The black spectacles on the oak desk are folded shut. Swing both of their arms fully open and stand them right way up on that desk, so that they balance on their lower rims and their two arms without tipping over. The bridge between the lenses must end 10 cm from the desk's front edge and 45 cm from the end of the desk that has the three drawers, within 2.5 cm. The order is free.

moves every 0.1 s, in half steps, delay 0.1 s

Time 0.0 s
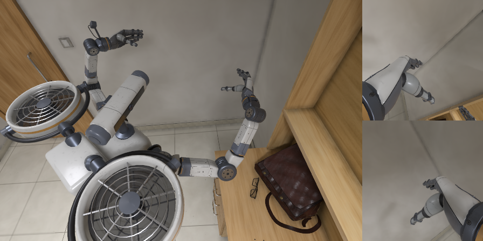C550 R540653432436521574569473567096t515488623i521606624m504606625r487607622l472604602e525701346 L431620485598519492491501400096t515512623i521394624m504394625r487393622l472396602e354674464

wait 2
Ri501500500r500489501l500498501
Ri502500500m501500500r500458494l502476507
Ri502500500m502500500r502437467l506446496
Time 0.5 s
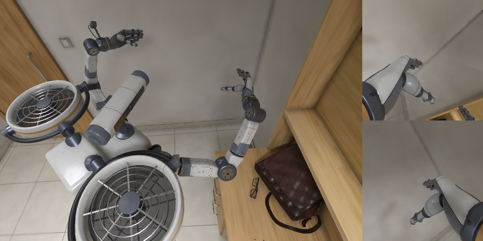C550 R540653432436521574569473567096t515488623i522605624m504606625r487598622l472602604e525701346 L431620485598519492491501400096t515512623i521394624m504394625r487393622l472396602e354674464

Rm502500500r503451448l507440468
Rl505463455
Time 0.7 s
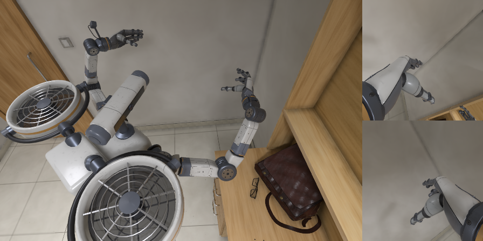C550 R540653432436521574569473567096t515488623i523605624m505606625r488561612l474575609e525701346 L431620485598519492491501400096t515512623i521394624m504394625r487393622l472396602e354674464

Rl501490466
Rl500500486
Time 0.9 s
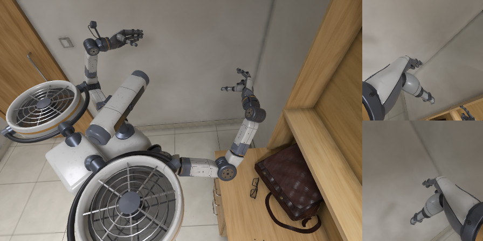C550 R540653432436521574569473567096t515488623i523606624m506606625r490540572l479537569e525701346 L431620485598519492491501400096t515512623i521394624m504394625r487393622l472396602e354674464

Rr500500498l500502495
Rr500501496l500501497 Lm500502500
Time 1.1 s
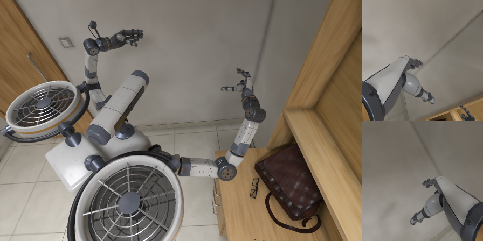C550 R540653432436521574569473567096t515488623i523606624m506606625r490540570l478538562e525701346 L431620485598519492491501400096t515512623i521394624m504394625r487393622l472396602e354674464

Li498500500m500519499r500511501l500502501
Rr500500498 Li496500500m500544485r500542494l502524507
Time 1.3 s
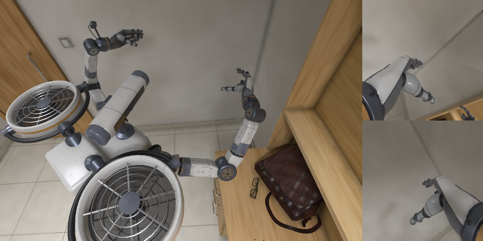C550 R540653432436521574569473567096t515488623i523606624m506606625r490540568l478539560e525701346 L431620485598519492491501400096t515512623i521394624m504396625r487394622l472396602e354674464

Rr500500499 Li495500500m502554462r502563467l506554496
Lm502539457r503549448l507560468
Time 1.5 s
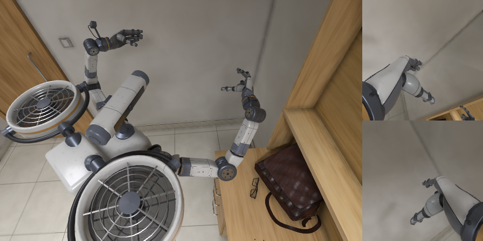C550 R540653432436521574569473567096t515488623i523606624m506606625r490540567l478539560e525701346 L431620485598519492491501400091t515512623i519395624m504418622r487411622l472403606e354674464

Li498500500m502516470l505537455
Lr501503481l501510466
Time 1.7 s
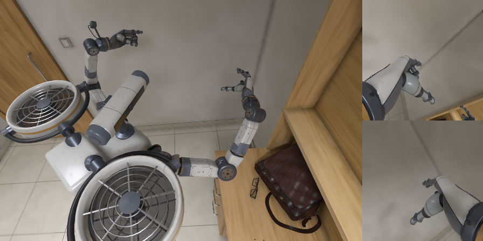C550 R540653432436521574569473567096t515488623i523606624m506606625r490540566l478539560e525701346 L431620485598519492491501400073t515512623i516396624m506452590r489458589l477452596e354674464

Lm500501494l500500486
Lm500500496r500500498l500498495
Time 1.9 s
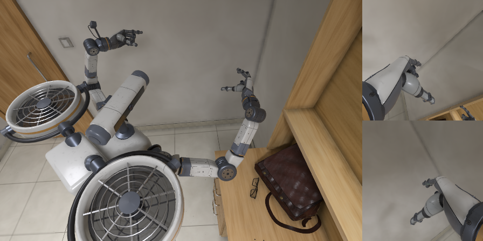C550 R540653432436521574569473567096t515488623i523606624m506606625r490540566l478539560e525701346 L431620485598519492491501400072t515512623i515395624m506456579r490460571l479462566e354674464

R500504500 L500504500m500500497r500499496l500499497
R500512500e500512500 L500512500e500512500
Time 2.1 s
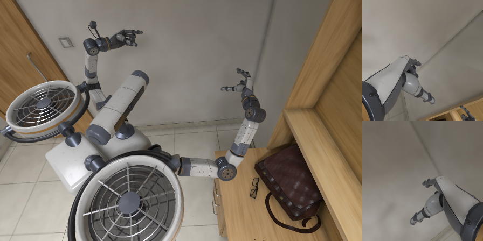C550 R540653432436521574569473567096t515488623i523606624m506606625r490540566l478539560e525701346 L431620485598519492491501400072t515512623i515394624m506456575r490460569l479461561e354675464

R500522500e500522500 L500522500r500500498e502522502
R500532500e500532500 L500532500r500500499e502532500
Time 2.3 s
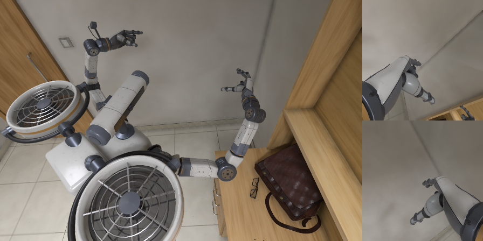C550 R540654432436521574569473567096t515488623i523606624m506606625r490540566l478539560e525702346 L431621485598519492491501400072t515512623i515394624m506456575r490460567l478461560e354675464

R500540500e500540500 L502542500e498540498
R500550500e498548498 L500550500e492548495
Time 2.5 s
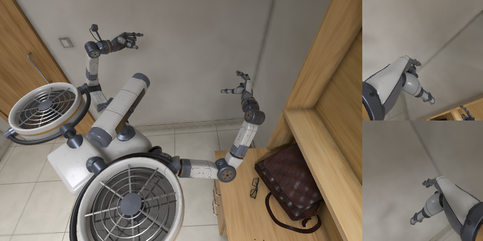C550 R540659432436521574569473567096t515488623i523606624m506606625r490540566l478539560e525708346 L431626485598519492491501400072t515512623i515394624m506456574r490460566l478461560e354681464

R500548500e498546498 L500548500e492544495
R500542500e500542498 L500542500e496540498
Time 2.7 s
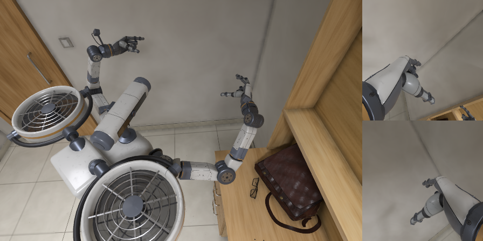C550 R540664432436521574569473567096t515488623i523606624m506606625r490540566l478539560e524713346 L431631485598519492491501400072t515512623i515394624m506456574r490460566l478461560e353686463

R500542500e500542500 L500542500e498542498
R500542500e500542500 L500542500e502542502
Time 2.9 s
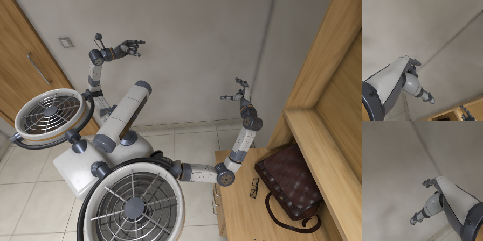C550 R540669432436521574569473567096t515488623i523606624m506606625r490540566l478539560e524718346 L431636485598519492491501400072t515512623i515394624m506456574r490460566l478461560e352691463

R500540500e500540500 L500540500e502540500
R500540500e500542500 L500542500e500542500
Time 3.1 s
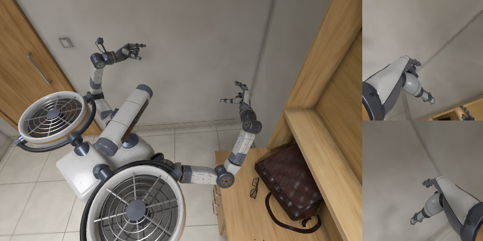C550 R540674432436521574569473567096t515488623i523606624m506606625r490540566l478539560e524722346 L431640485598519492491501400072t515512623i515394624m506456574r490460566l478461560e353695463

R500542500e500544500 L498542500e500544500
R500542500e500544500 L500544500e502544502
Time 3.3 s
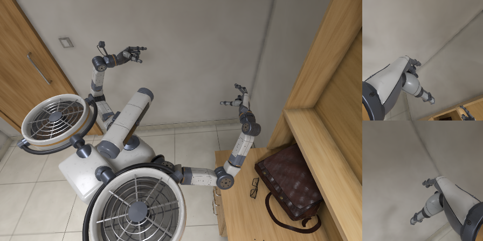C550 R540677432436521574569473567096t515488623i523606624m506606625r490540566l478539560e524725346 L431644485598519492491501400072t515512623i515394624m506456574r490460566l478461560e353698463

R500544500e500544500 L500544500e502544502
R500542500e500542500 L500542500e502542500
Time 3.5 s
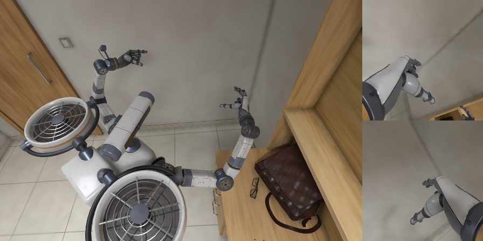C550 R540682432436521574569473567096t515488623i523606624m506606625r490540566l478539560e524729346 L431649485598519492491501400072t515512623i515394624m506456574r490460566l478461560e353703463

R500544500e500544500 L500542500e500544500
R500544500e500544500 L500542500e500544500
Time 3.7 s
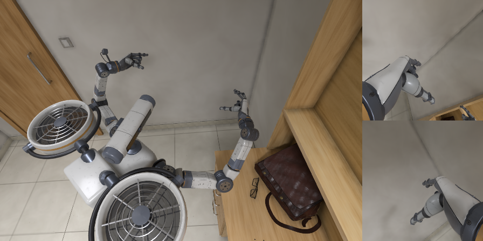C550 R540686432436521574569473567096t515488623i523606624m506606625r490540566l478539560e524734346 L431653485598519492491501400072t515512623i515394624m506456574r490460566l478461560e353707463

R500542500e500542500 L500542500e502542502
R500540500e500540500 L500542500e500542500
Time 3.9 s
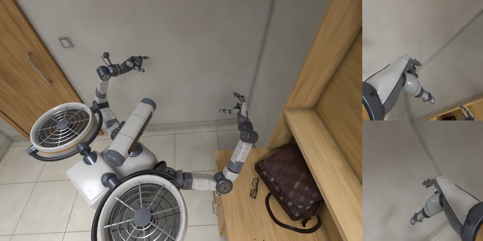C550 R540692432436521574569473567096t515488623i523606624m506606625r490540566l478539560e524741346 L431659485598519492491501400072t515512623i515394624m506456574r490460566l478461560e353714463

R500540500e500540500 L500542500e500540500
R500538500e500540502 L500538500e502538500
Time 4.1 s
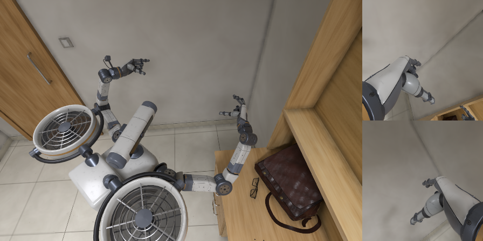C550 R540696432436521574569473567096t515488623i523606624m506606625r490540566l478539560e524743346 L431663485598519492491501400072t515512623i515394624m506456574r490460566l478461560e353717463

R500532500e502536504 L500532500e509536507
R500520500e502524504 L500520500e511526507
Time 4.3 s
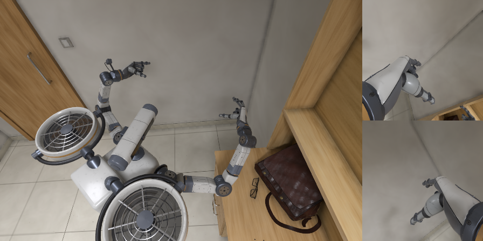C550 R540700432436521574569473567096t515488623i523606624m506606625r490540566l478539560e524748346 L431667485598519492491501400072t515512623i515394624m506456574r490460566l478461560e353721463

R500510500 L500510500e508512505
R500504500
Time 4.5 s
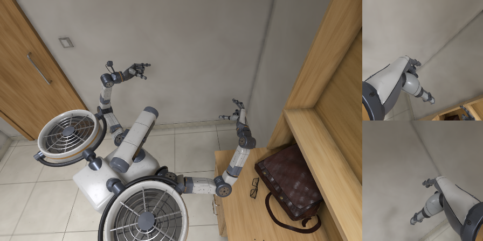C550 R540703432436521574569473567096t515488623i523606624m506606625r490540566l478539560e525751347 L431670485598519492491501400072t515512623i515394624m506456574r490460566l478461560e355724464

hold
hold
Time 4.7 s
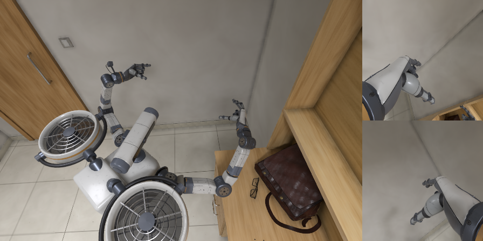C550 R540703432436521574569473567096t515488623i523606624m506606625r490540566l478539560e525751347 L431670485598519492491501400072t515512623i515394624m506456574r490460566l478461560e355724464

hold
R503508490492504495500t500503501i500496501m500496500 L506514494488504499500t500497501i500503501
R505514482485510491500t500512501i500485501m500488500 L513528489474508496500t500488502i500511502
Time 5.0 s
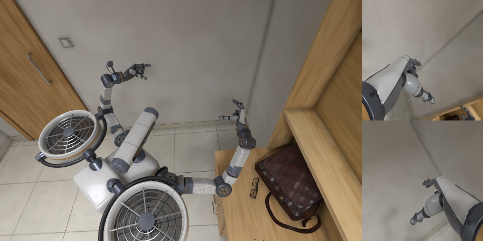C550 R540703432436522574569473567096t515488623i523605624m506606625r490540566l478539560e525751345 L431670484598519491491500400072t515512623i515395624m506456574r490460566l478461560e354725464

R508518475479516486500m500488500 L519538485460512495500t500489501i500511501
R510524469475518482500t500512500i501489500m500488500 L522546482452514496500t500488500i500513500
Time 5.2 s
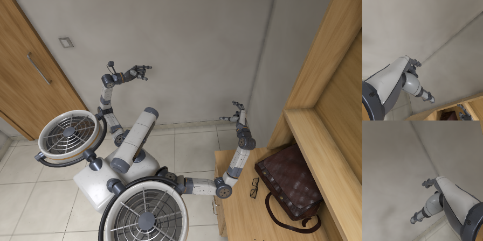C550 R541705430441529575571475566086t515496625i523594626m506598625r490540566l478539560e525749341 L433673483598515486487489401060t515505625i515403626m506456574r490460566l478461560e353726464

R511526465471520482500t500511500i501489500m500488500 L524548480450512498500t500491500i500511500
R511528465471522482500t500513500i500488500m500488500 L524546480448512498500t500489500i500512500
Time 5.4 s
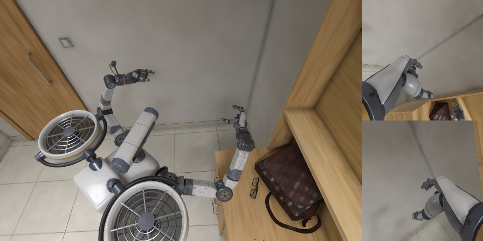C550 R543708426449541575574476563073t515502624i524589626m506591625r490540566l478539560e525747336 L436678480597511478482471406050t515498625i515410625m506456574r490460566l478461560e352726463

R511528465471522482500t500513500i500489500m500488500 L522546482448512498500t500488500i500512500
R513530465471522484500t500511500i500488500m500488500 L522546482448510500500t500490500i500512500
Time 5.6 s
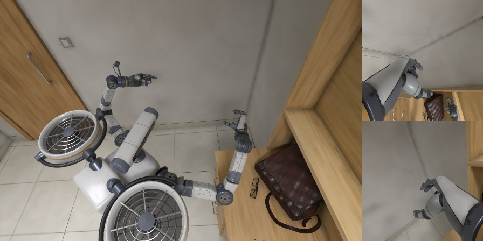C550 R544712422458552575578478559056t515511624i524580626m506583625r490540566l478539560e525744332 L438683478596505472478453414039t515491625i515418625m506456574r490460566l478461560e351727462

R513530463473522486500t500510500i500488500m500488500 L522544482448510502500t500490500i500512500
R513534463473522486500t500509500i500494500m500489500 L520542481448508502500t500491500i500512500
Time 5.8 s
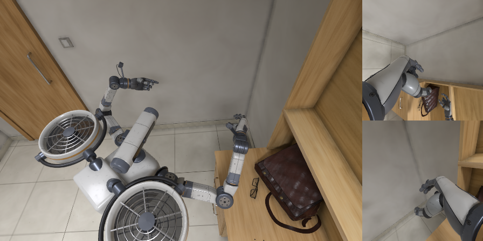C550 R546715418468562572581479554042t515517624i524573626m506575625r490540566l478539560e524742328 L441688476595500468475437426029t515485625i515425626m506456574r490460566l478461560e350728462

R513538461473524486500t500509500i500495500m500495500 L519542483448506502500t500491500i500510500
R515538459473526488500t500503500m500496500 L520542481448506504500t500490500i500506500
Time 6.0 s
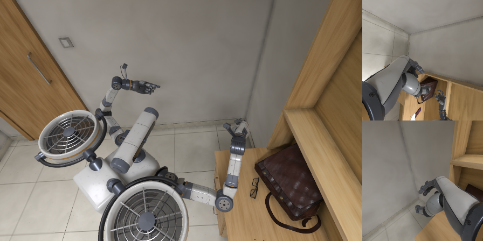C550 R548719414477570567585480549030t515523624i524568626m506568626r490540566l478539560e523741324 L443692474594494466474424441019t515479625i516433626m506456574r490460566l478461560e350729461

R517540457473526490500t500503500 L520538481447508506500t500496499i500505499
R518542453475528490500t500504499i499497499m500496499r500500499l501500499 L520538481447506508500t501485496i502517495m500500498r500500498l501500498
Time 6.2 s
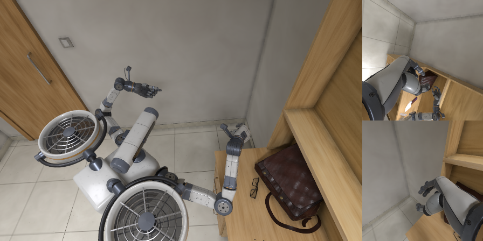C550 R550724409487578562589481542026t515526625i524566626m506567626r490540566l478539560e522739320 L445696471593489466474413457012t515473625i516437626m506456574r490460566l478461560e350729461

R518546451477530490500t500501500i500499500m500499500r499500500l501500500 L517538483449506508500t500497499i500504499m500500499r500500499l501500500
R520548449477530492500t500501500i500501500m500501500r499500500 L518538481451504508500t501488497i502509497m500500498r500500498l500500498
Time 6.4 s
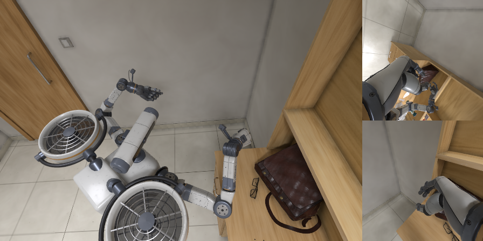C550 R552728405494582557591482536023t515527624i524565625m506565625r490540566l479539560e521739318 L446699470593486466476407472006t516470624i516442624m506456574r490460566l478461559e350729461

R522550448476532494500i500501500r500500501 L517538483449504510500t499503502i498491503m500500501r500500501l500500501
R522552446480532494500r501500500 L517536483447504512500t500499500i500499500r500500501l501500500
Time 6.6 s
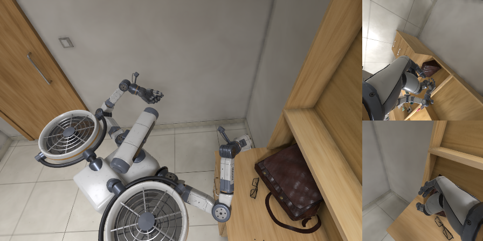C550 R554733399503587550594481527023t515528624i524565625m506565625r490540566l479539560e519737314 L448703468593483467478403490000t516465623i517446623m506456573r490460565l479461559e350730461

R522554444482534495500 L517534483449504512500t499506502i498491502l500500501
R523556442482534497500 L518532481449504512500i499495501
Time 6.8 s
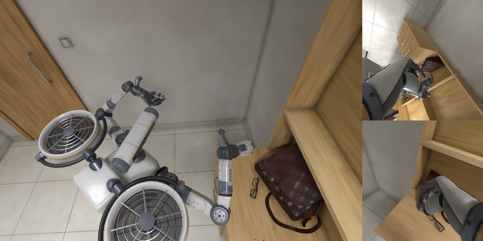C550 R557738393510590542597481517023t515528624i523565625m506566625r490540566l479539560e517736310 L450707466593481470483402510001t515465623i516443624m506456574r490460566l479461559e350730462

R525558442484536499500 L517534483449504514500
R527560440486536499500 L515534483451504514500
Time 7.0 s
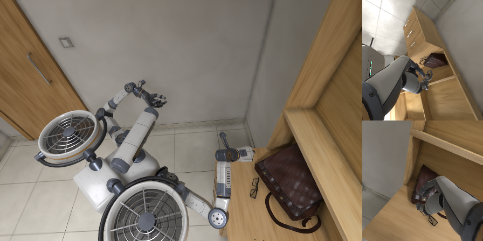C550 R560746384518593533598480502023t515528624i523565625m506566625r491540566l479539560e514733305 L452711464594480473489406533006t515468624i515439625m506456574r490460566l479461560e352731463

R527560442486536499500 L515532483451502516500
R528564446484536499500 L515530483451502516500
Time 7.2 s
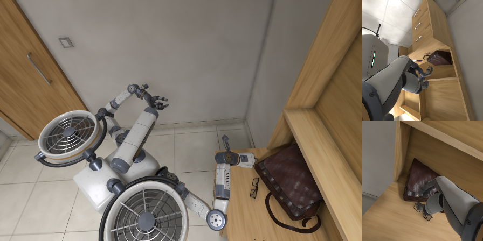C550 R562751379521594527598480493023t515528624i523565625m506566625r491540566l479539560e513732303 L454714463595480475494411546007t515469624i515439625m506456574r490460566l478461560e352732463

R529572458482534499500 L517530485451504516500
R531580468480532498500 L515532485450504518500
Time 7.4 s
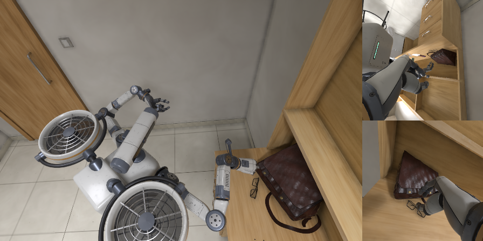C550 R566758372525595519596479481023t515528624i523565625m506566625r491540566l479539560e512732303 L455717461596482478500422562007t515469624i515439625m506456574r490460566l478461560e353733464

R530584480476528496500 L515530485452504518500
R527584490472522494500 L515528485454504518500e509506509
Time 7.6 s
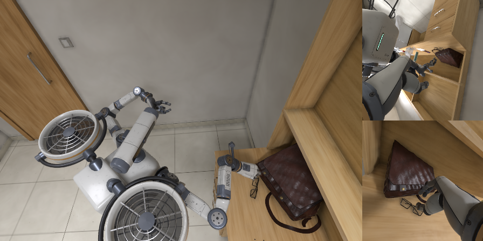C550 R570769368528596506592475469023t515528624i523565625m506566625r491540566l479539560e516739308 L457722459597486480507439579007t515469624i515439625m506456574r490460566l478461560e355735465

R520566496475514492500 L513522489463502515500e509500507
R512544499483508493500 L507514491475502510500
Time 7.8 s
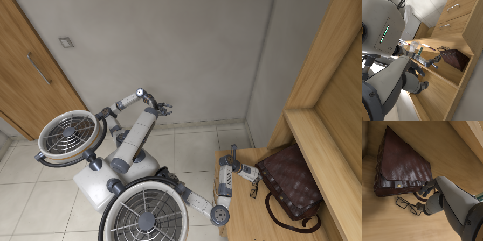C550 R573778366530595494589470465023t515528624i523565625m506566625r491540566l479539560e518745313 L459725457597489481512453587007t515469624i515439625m506456574r490460566l478461560e356735466

R506522498490504495500 L502508494488500505500
hold
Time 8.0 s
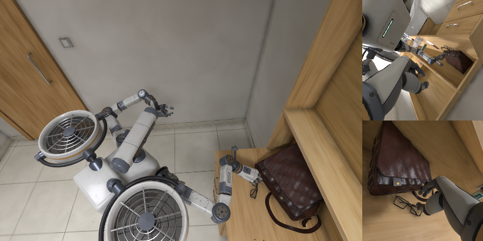C550 R574781366532594488587466465023t515528624i523565625m506566625r491540566l479539560e518747315 L460726456598491481514460591007t515469624i515439625m506456574r490460566l478461560e356735466

hold
hold
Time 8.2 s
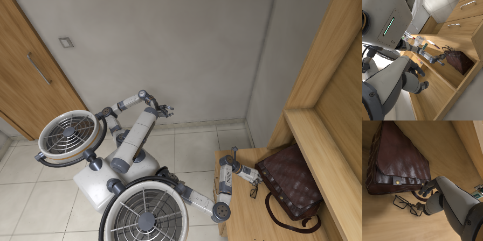C550 R574782366532594487587465465023t515528624i523565625m506566625r491540566l479539560e518747315 L460726456598491481514461591007t515469624i515439625m506456574r490460566l478461560e356735466

R506512498500500502500
R512526495500500506500
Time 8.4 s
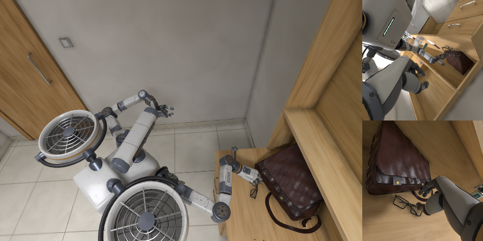C550 R574782366532594487587465465023t515528624i523565625m506566625r491540566l479539560e518747315 L460726456598491481514461591007t515469624i515439625m506456574r490460566l478461560e356735466

R517542491497500508500
R521550488497500508500
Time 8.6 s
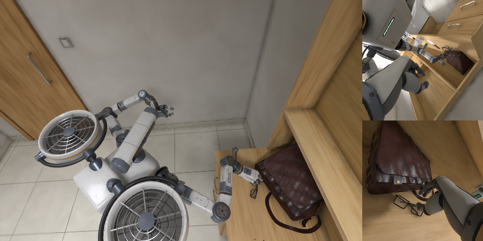C550 R575784365530594487588467465023t515528624i523565625m506566625r491540566l479539560e518748315 L460726456598491481514461591007t515469624i515439625m506456574r490460566l478461560e356735466

R523554488498500506500
R521550490498500506500
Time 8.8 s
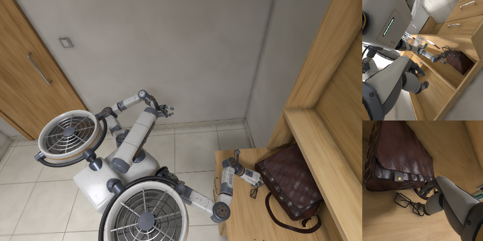C550 R577790364527595486589469465023t515528624i523565625m506566625r491540566l479539560e518749315 L460726456598491481514461591007t515469624i515439625m506456574r490460566l478461560e356735466

R515540493
R510532495
